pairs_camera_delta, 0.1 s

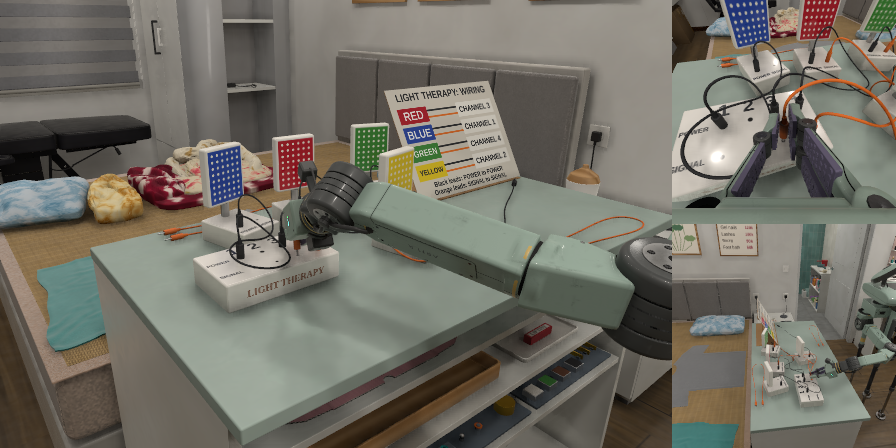R -66 14 900, -30 19 94, 94 -14 32, 11. Base. Camera 1272, 1 -93 -36

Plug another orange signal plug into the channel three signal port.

position x=+1 y=+7 z=-4 rotation rx=-0.8 ry=+0.0 rz=-0.4 grip=-11 | base forward=+0 left=+0 turn_left=+0.0
